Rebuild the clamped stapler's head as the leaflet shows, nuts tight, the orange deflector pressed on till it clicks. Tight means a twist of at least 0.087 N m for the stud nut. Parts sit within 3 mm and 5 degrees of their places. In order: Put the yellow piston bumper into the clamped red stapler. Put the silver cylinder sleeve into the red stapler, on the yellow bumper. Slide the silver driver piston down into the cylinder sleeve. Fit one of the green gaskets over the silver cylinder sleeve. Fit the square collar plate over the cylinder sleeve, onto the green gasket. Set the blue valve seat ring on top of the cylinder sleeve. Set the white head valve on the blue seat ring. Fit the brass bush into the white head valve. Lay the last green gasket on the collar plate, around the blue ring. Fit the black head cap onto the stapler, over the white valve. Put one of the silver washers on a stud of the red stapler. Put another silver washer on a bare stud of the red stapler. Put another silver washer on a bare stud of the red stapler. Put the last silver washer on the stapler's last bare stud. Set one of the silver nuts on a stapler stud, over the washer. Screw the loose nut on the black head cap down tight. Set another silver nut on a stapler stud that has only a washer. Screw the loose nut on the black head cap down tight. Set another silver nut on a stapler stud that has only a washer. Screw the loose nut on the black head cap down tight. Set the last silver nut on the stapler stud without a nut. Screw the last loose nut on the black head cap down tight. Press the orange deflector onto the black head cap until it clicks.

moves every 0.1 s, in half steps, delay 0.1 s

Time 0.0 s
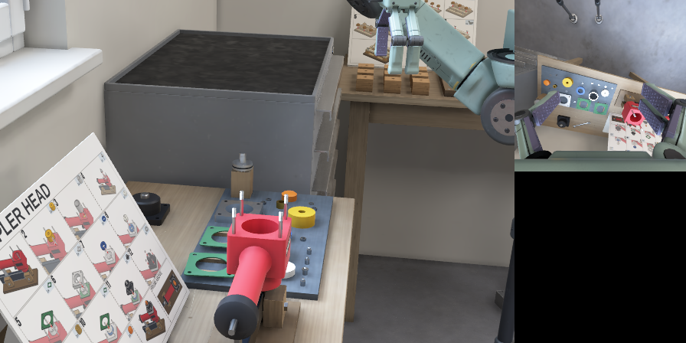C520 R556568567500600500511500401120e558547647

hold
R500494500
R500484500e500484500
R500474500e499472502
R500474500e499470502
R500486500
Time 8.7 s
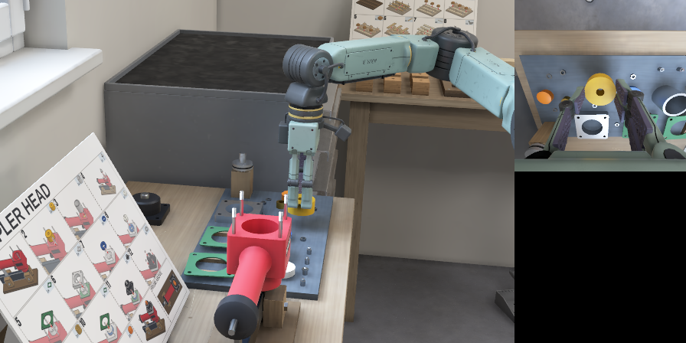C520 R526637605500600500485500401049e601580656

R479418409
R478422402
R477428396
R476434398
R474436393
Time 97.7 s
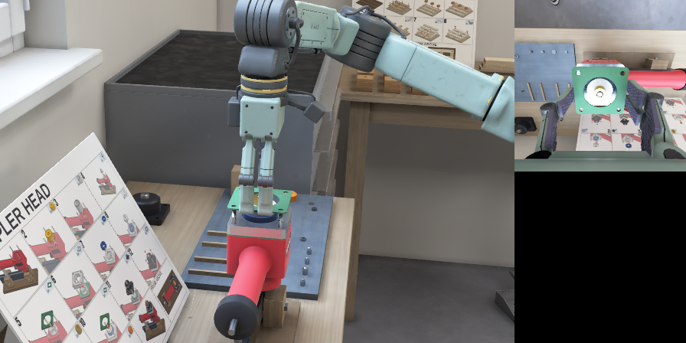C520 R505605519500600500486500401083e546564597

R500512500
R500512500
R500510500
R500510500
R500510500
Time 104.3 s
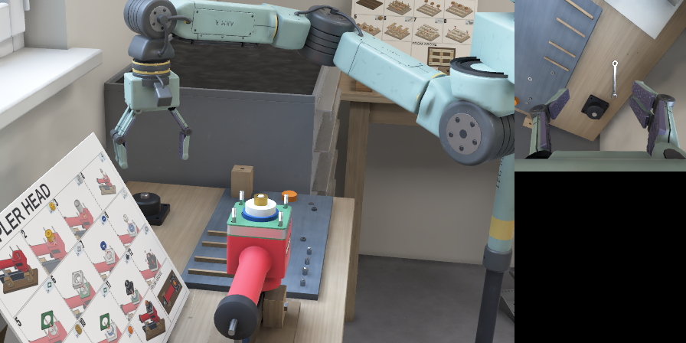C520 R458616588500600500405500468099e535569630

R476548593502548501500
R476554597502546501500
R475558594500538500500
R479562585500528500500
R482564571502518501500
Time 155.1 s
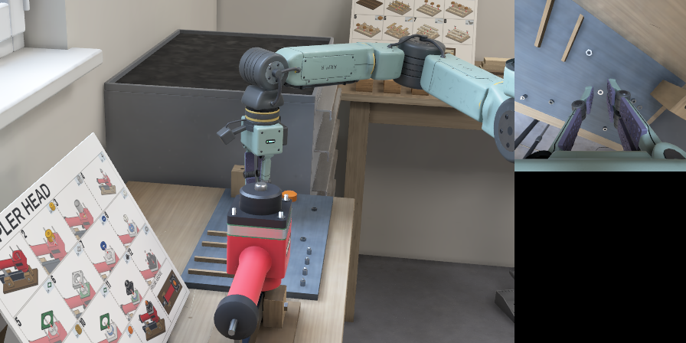C520 R506643611500600501463499593022e586586653

R499506502
hold
hold
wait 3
R501508498499500502484
R501516498500500504500
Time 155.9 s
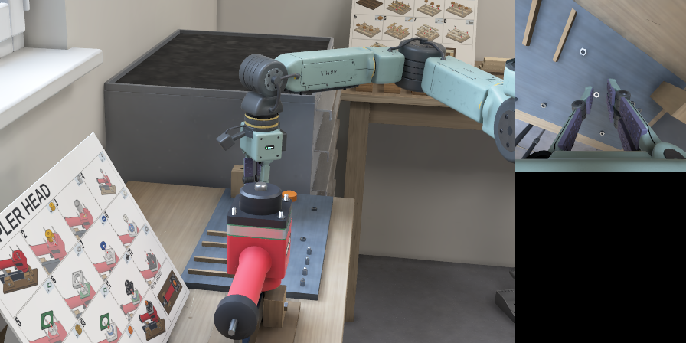C520 R506645612499600502463498593022e586587653

R502524501
R502526501499498502500
R500524500
R500516500
R500508500
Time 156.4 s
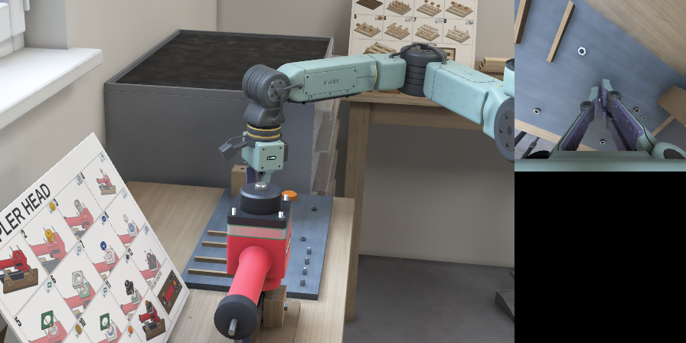C520 R506651612497600501462498592003e587590654

hold
hold
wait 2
R504504500
R509504501
R517504503
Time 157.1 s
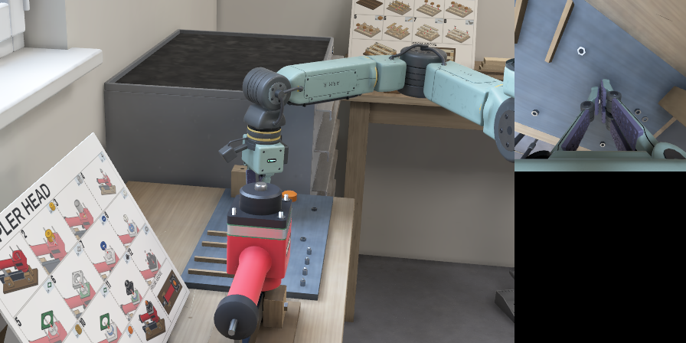C520 R506651612497600501462498592002e587590654

R521504508
R525504510
R525504510501496498500
R521504508501490498500
R518504506500482500500
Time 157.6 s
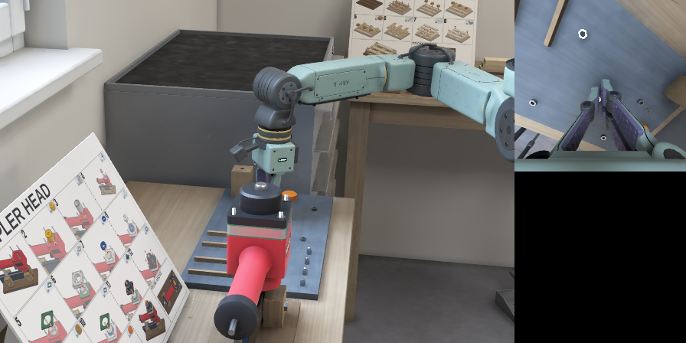C520 R512651613497600501460498592002e592590656

R518504506500474500500
R521504508500468500500
R524504511500464500500
R524504511500462500500
R524504514501462498500
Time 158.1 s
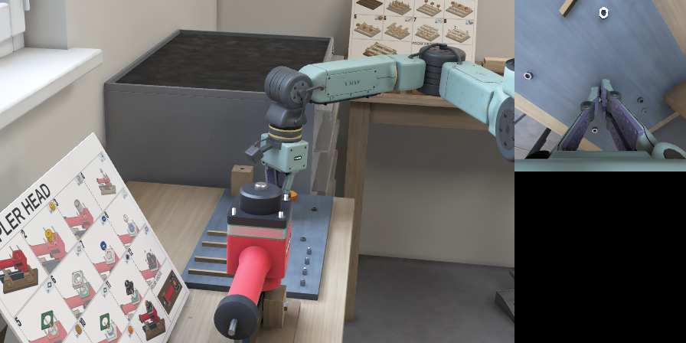C520 R517651615496600500438497579003e598590658

R523504516501460498500
R521504516500462500500e525514505
R519504515500464500500e525512505
R515504513500468500500
R513504514500476500500
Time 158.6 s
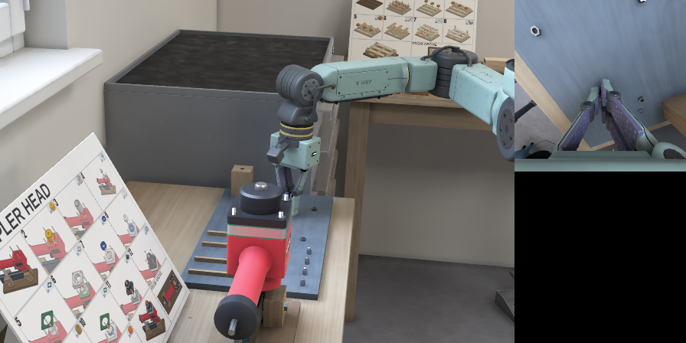C520 R522651619497600500416497554002e604592659

R512504519500486500500
R514504524
R514504527
R514504527
R514504527
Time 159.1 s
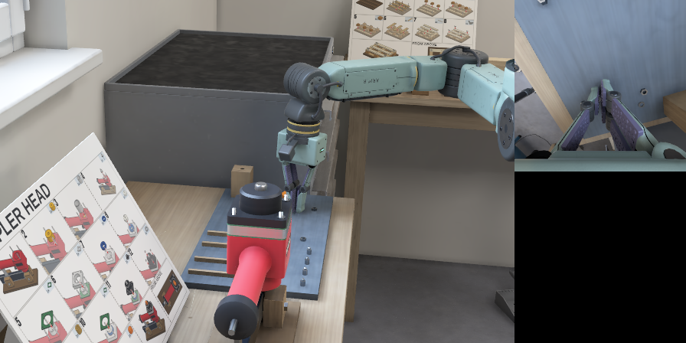C520 R525651624497600499411497546003e610592660

R513504526
R513504529
R513504529
R514504527
R513504526
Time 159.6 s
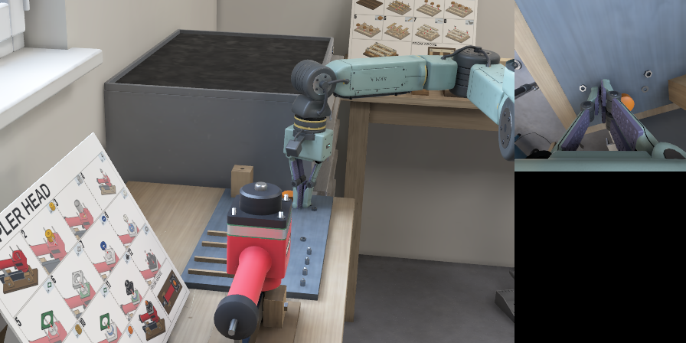C520 R529651631497600499411497546002e616592660

R513504526
R513504526500502500500
R508504518500508500500
R505504512500516500500
R503504511501526498500
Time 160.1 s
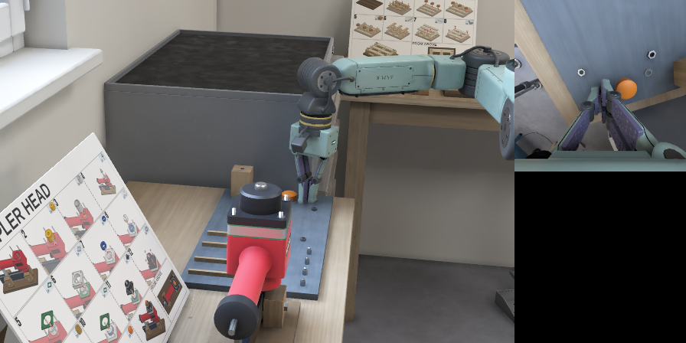C520 R532651636497600499413497549003e621592660

R503504511500532500500
R505504512500536500500
R506504513500538500500
R506504513500538500500
R506504513500540500500
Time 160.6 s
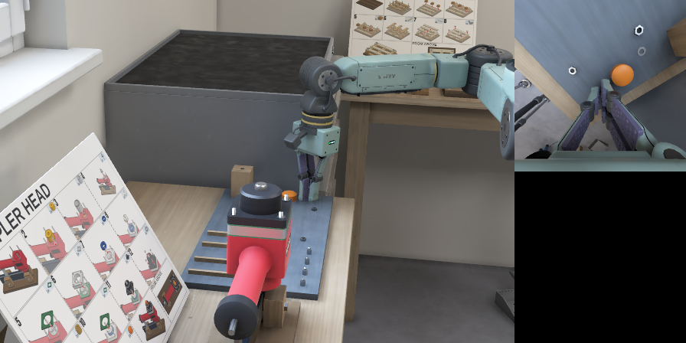C520 R533651639497600500431498572003e623591660

R507504511500540500500
R509504512500540500500e512504500
R510504510502538501500e512508500
R510504510503538502500
R511504509504540500500
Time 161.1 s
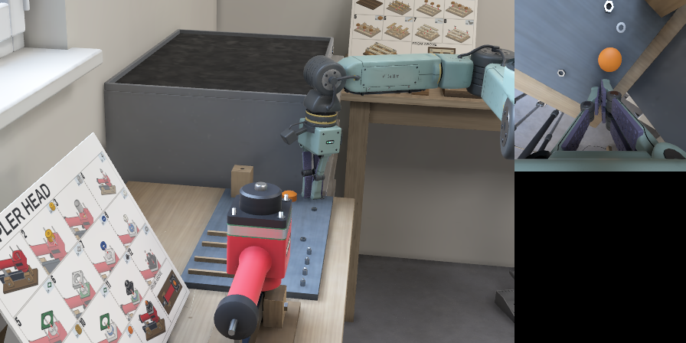C520 R535651642497600502460497591003e625591660

R512504507504540500500
R509504505502534501500
R509504505502528501500
R508504502500520500500
R509504501501514498500
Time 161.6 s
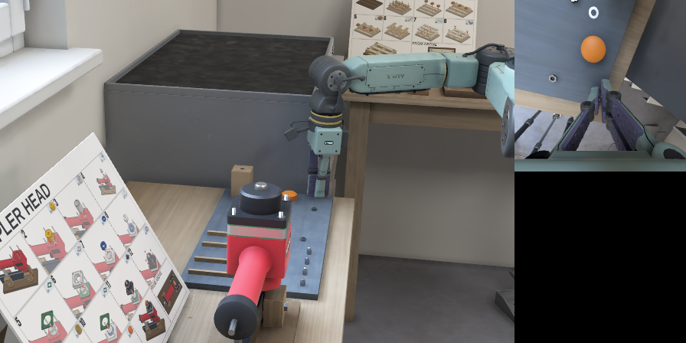C520 R538651644497600505488494599002e628590660

R509504501
R512504500502502501500
hold
hold
hold
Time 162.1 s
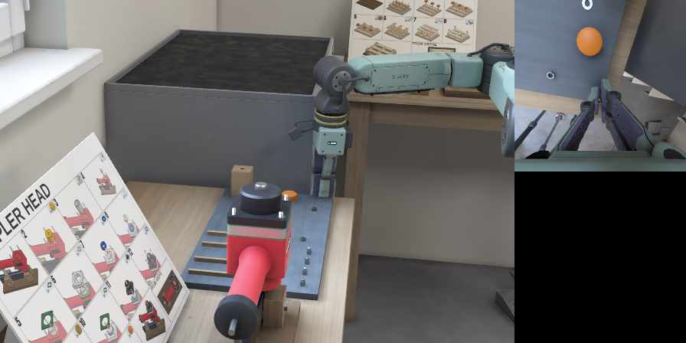C520 R540651644497600506492494600002e630590660

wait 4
R503502499
R504502500
R504504500
R503504499
hold
hold
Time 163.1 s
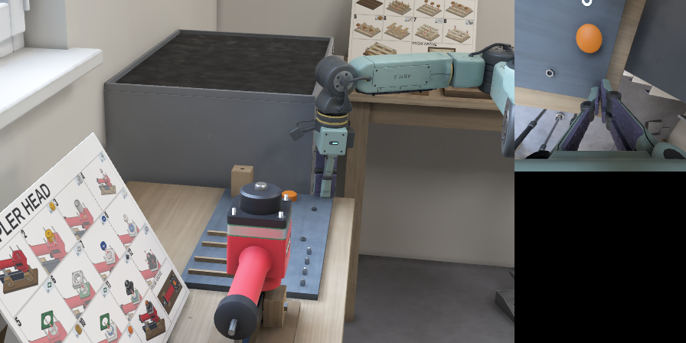C520 R541651644497600506492494600002e631590660

R498502499
R495502501
hold
R496502500500500500500
hold
hold
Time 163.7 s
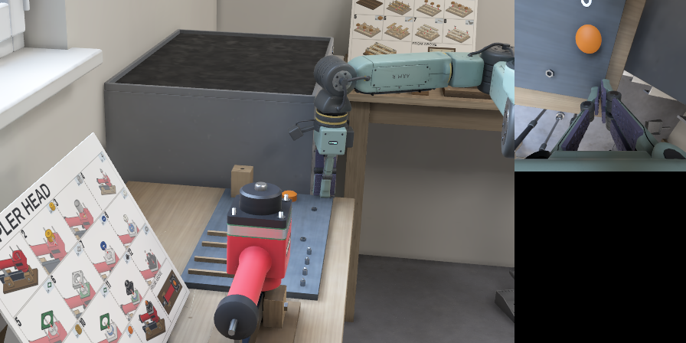C520 R541651644498600506492494600002e630590660

R496490500500500500500
R498480499
R514476496501506498500
R531482495501512498519
R536490493501514498500
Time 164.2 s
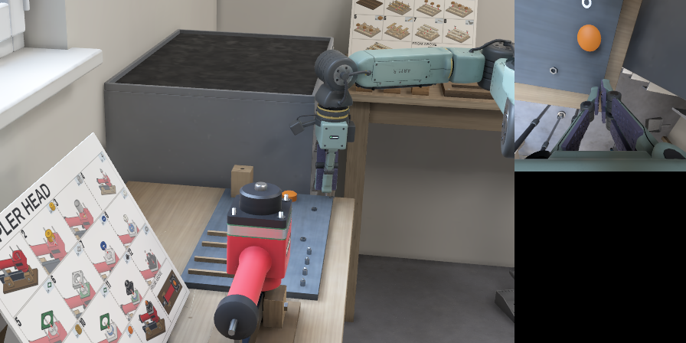C520 R542648644499600506495493600003e631588660

R531496495501510498500
R518500497
R507500500500502500500
hold
hold
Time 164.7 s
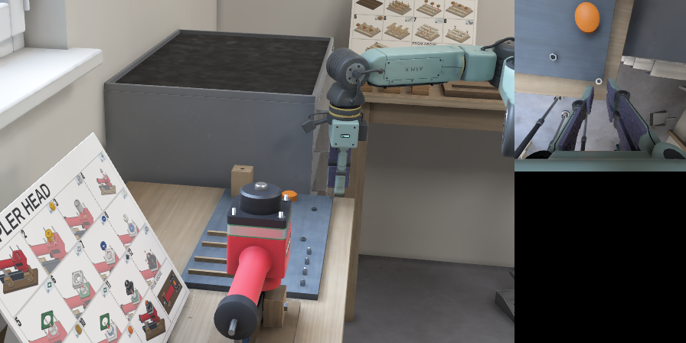C520 R548647643500600507501493600022e636586659

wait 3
R500510500
R499520502
R499524502
R500522500
R500514500
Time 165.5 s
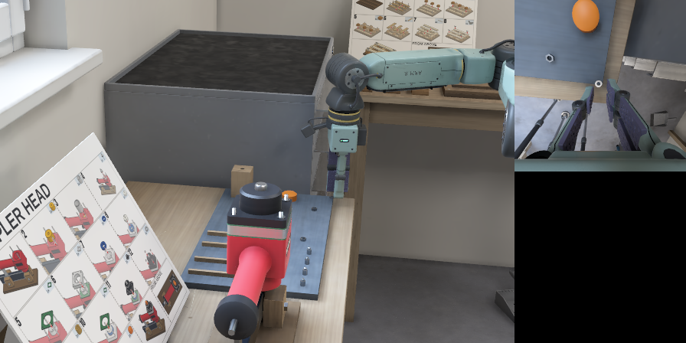C520 R548650643500600507501493600022e636588659

R497506501
hold
R497500501
R499500502500500500488
hold
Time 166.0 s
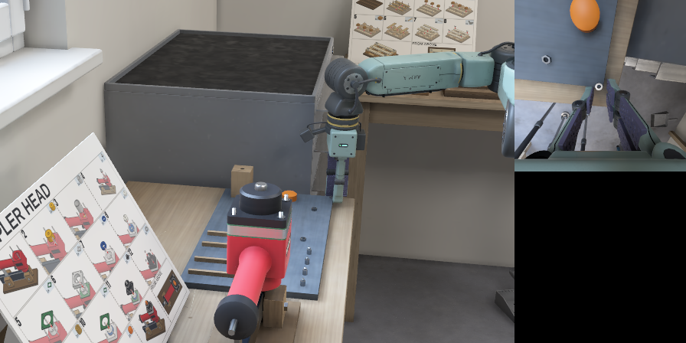C520 R547652643500600507501493600022e635589659

hold
R499498502
hold
hold
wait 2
R507498500
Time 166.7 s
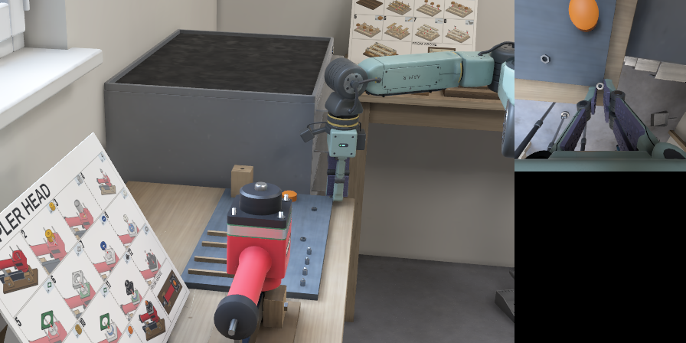C520 R547652643500600507501493600011e635589659

R515498497
R515502497
R507506500
R495506501
R488504500
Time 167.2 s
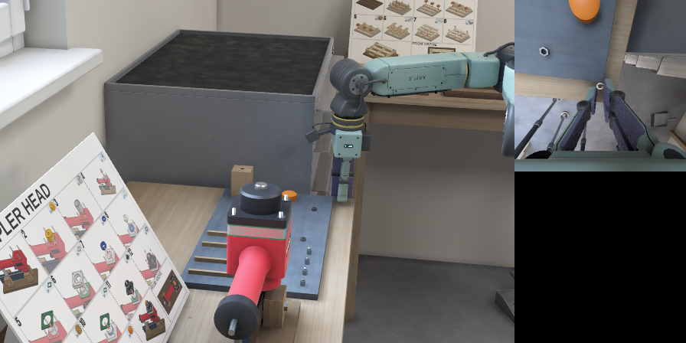C520 R550652643500600507501493600011e638589659

R486500501
R488500500500500500497
R491500499
hold
R498500499
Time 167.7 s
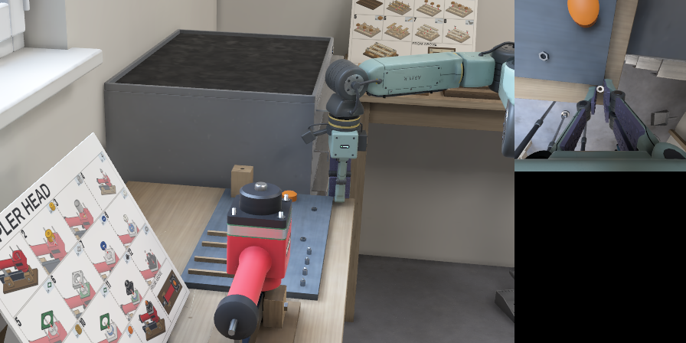C520 R548653643501600507501493600011e636589659

R504500500
hold
R503500499
hold
hold
R500488500
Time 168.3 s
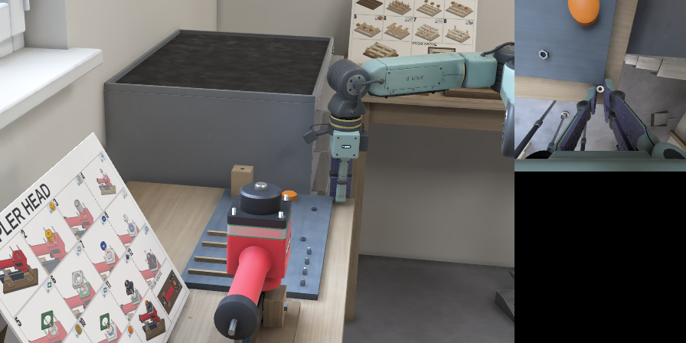C520 R549653643500600507501493600011e637589659

R499474497
R495448485500498500500
R486428469500492500500
R474420446500484500500e460466502
R465422424498476499495
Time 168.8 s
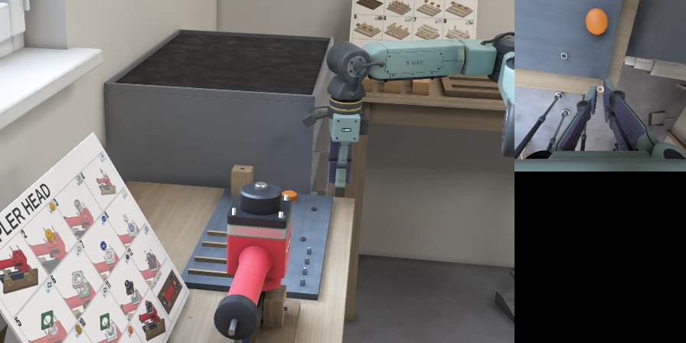C520 R547641639500600507497493600011e635584659

R462432413498468499500
R460438410498460499500
R462446413497456501500
R461450412496452500500
R461456415497450498500
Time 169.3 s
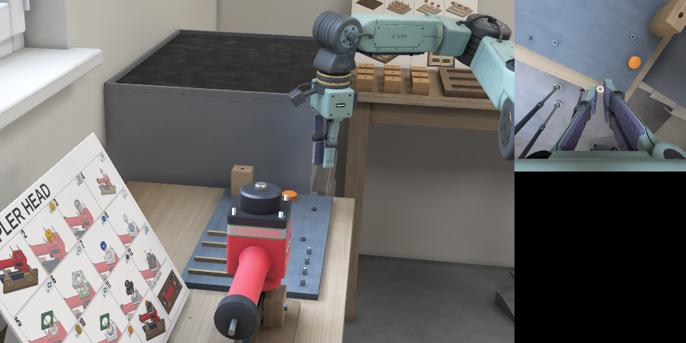C520 R537624616498600506465494593010e618575658

R463460416498448499500
R462462418498446499500
R463462416498446499500
R462464418498446499500
R461466415498444499500
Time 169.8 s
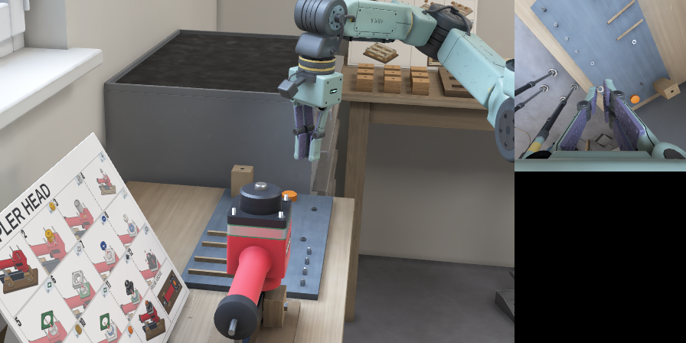C520 R527613595498600503426496567010e596570654

R462468413497444498500
R462468413498444499500
R462470413498446499500
R460470410498448499500
R459472407498450499500
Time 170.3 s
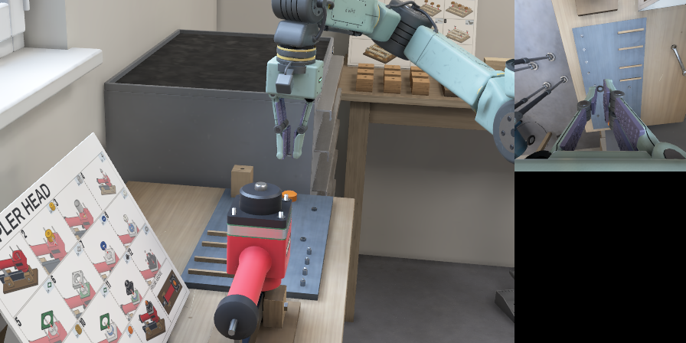C520 R517605572499600501403498523010e573567643

R457474406500452500500
R457478403500456500500
R455478398500458500500
R453484397500466500500
R454492400499474502500
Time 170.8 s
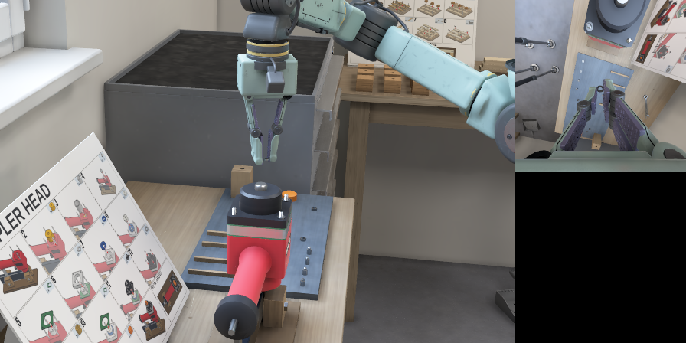C520 R505598547500600501402500483010e553564622

R461506412499482502500
R471518435499492502500
R483526462
R494528487499500502500
R500518500
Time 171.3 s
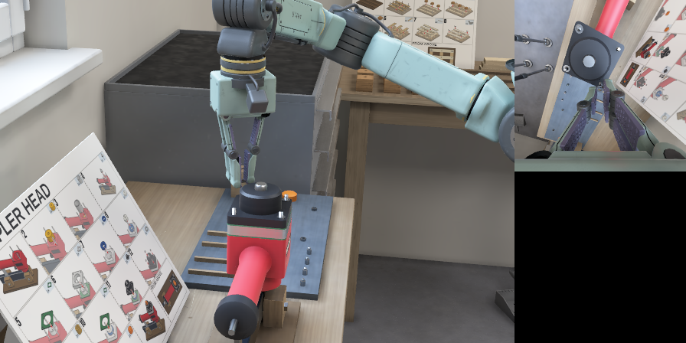C520 R497602530500600500404500472010e542564604

hold
hold
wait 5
R498502499
R498504499
R498508499
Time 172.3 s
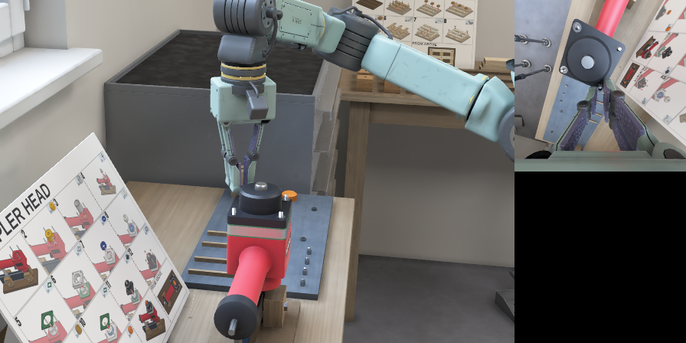C520 R497603530500600500404500472010e542565605

R500510500
R500510500
R500508500
R500510500
R500508500
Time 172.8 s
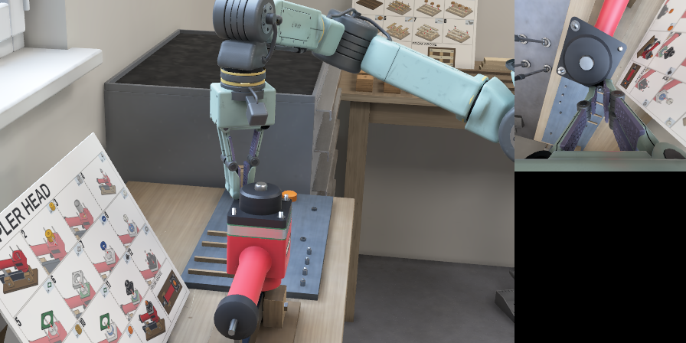C520 R497605530500600500404500472010e541566605

hold
hold
R500502500500500500510
R500502500500500500506
hold
hold
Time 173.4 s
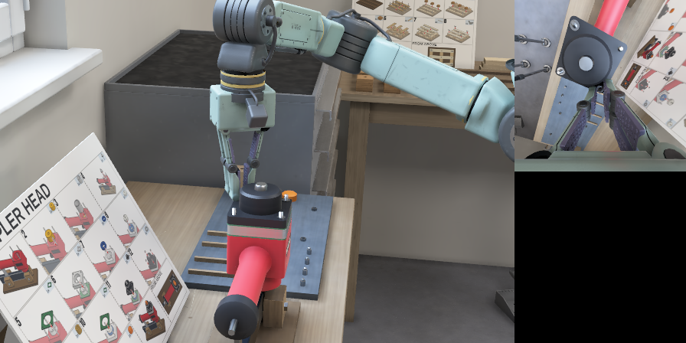C520 R497606530500600500404500472013e541567606

hold
hold
R500490500
R499474502
R500454507500502500500
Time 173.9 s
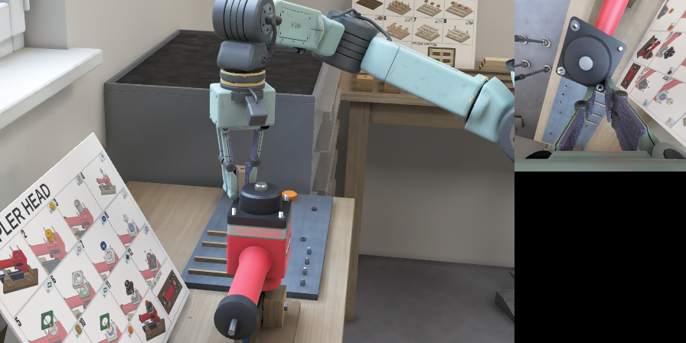C520 R497605530500600500404500472016e541566605

R503446518500504500500
R505454547500510500500
R506474577500520500506
R507496599500534500500
R510510603499546502500
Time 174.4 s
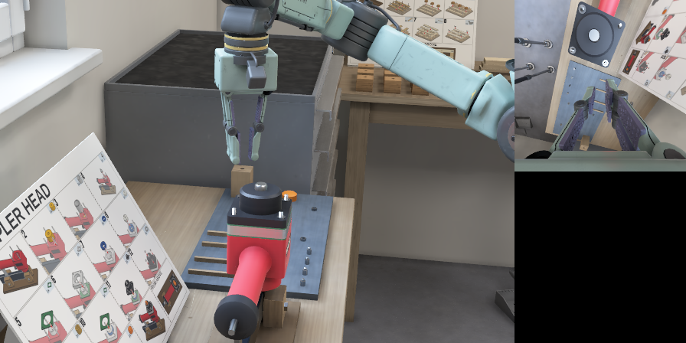C520 R498595542499600500402499482020e546561611

R510520598499554502500
R509524596502560501500
R509528588502562501500
R507528583502564501500
R507530580502568501500
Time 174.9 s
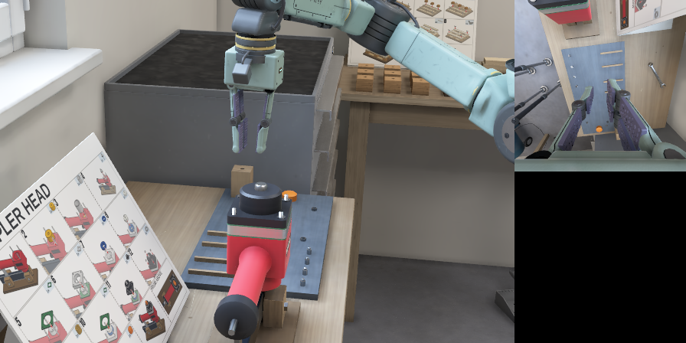C520 R501600566497600501406497533022e560562629

R506528577502568501500
R507530576502568501500
R507530576502570501500
R507530571502570501500e540504530
R507532571502570501500
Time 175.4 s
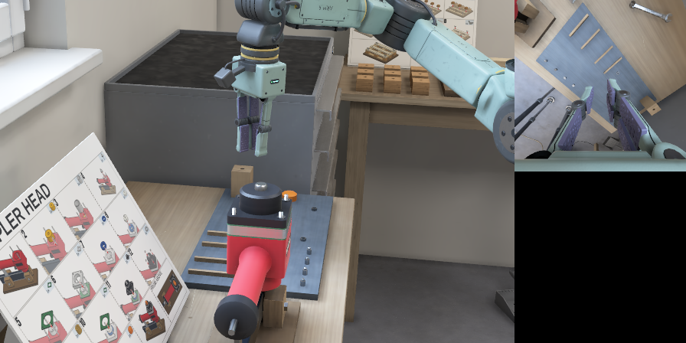C520 R503608586498600503443496582022e572562640

R507534571502570501500
R506536573504570500500
R506534570504568500500
R506538573503568499500
R509540577502568501500
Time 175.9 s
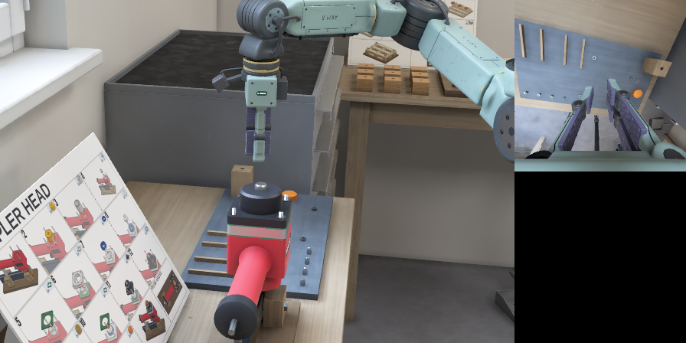C520 R505617605500600507502493600022e582563646

R509542577502566501500
R508544578503562499500
R507548580503558499500
R507554583503554499500
R510560587503550499500
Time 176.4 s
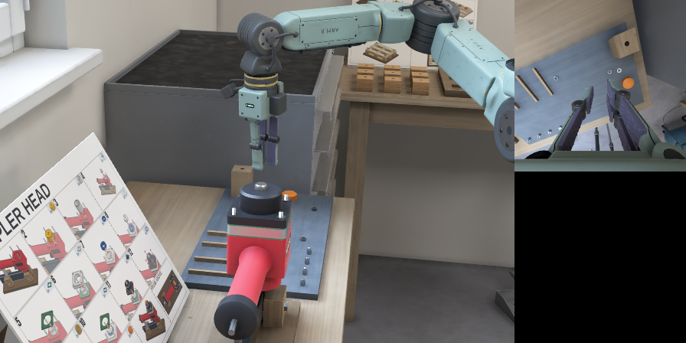C520 R507629625505600507555492583022e589566650

R507562580501538498500
R507562569501524498500
R504550544502512501500
R503536523
R502518508
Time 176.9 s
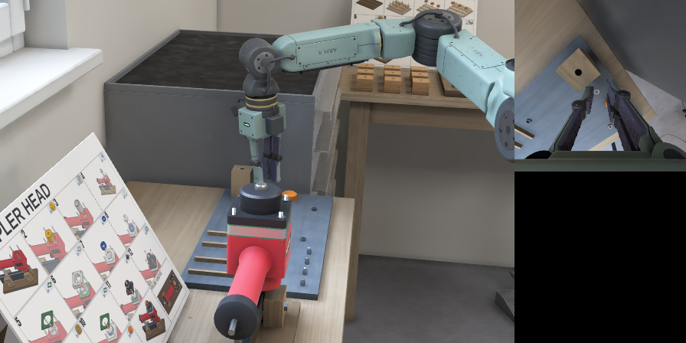C520 R509644642507600506574491566022e593573654

hold
hold
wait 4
R498500499500500500484
hold
hold
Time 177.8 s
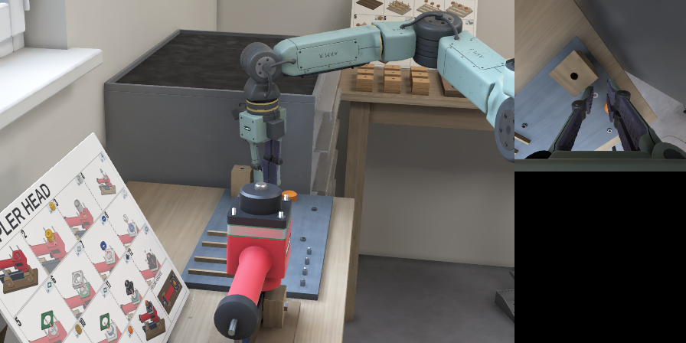C520 R509645642507600506574491566022e594574654

hold
hold
hold
R500504500499500502500
R501510498500500504500
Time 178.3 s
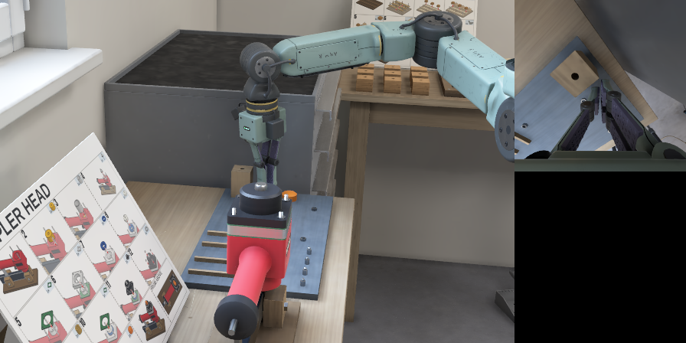C520 R509645642507600506574491566003e593574654

R503518499498500508500
R501526498495500509500
R500526500493500508500
R501520498
R500512500
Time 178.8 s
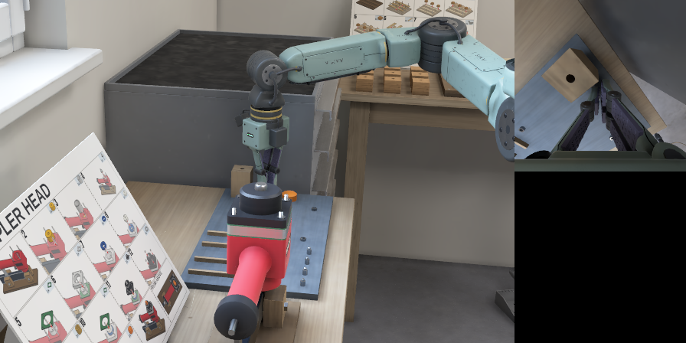C520 R509650642501600503575497567002e597577656

R500506500
hold
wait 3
R502504497
R505504491
R511504485
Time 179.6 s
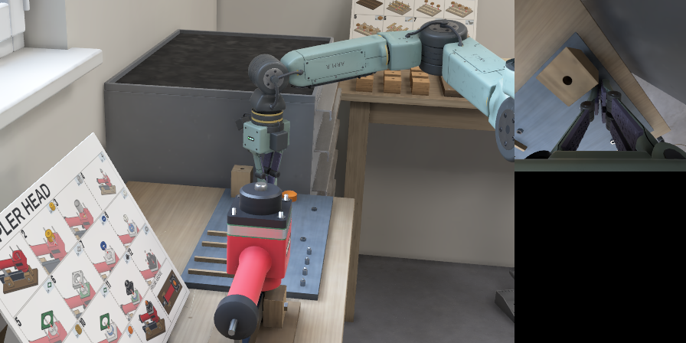C520 R509651642500600503575498567002e597578656

R513504482
R516504479e510504503
R518504480
R516504479500496500500
R513504482500492500500
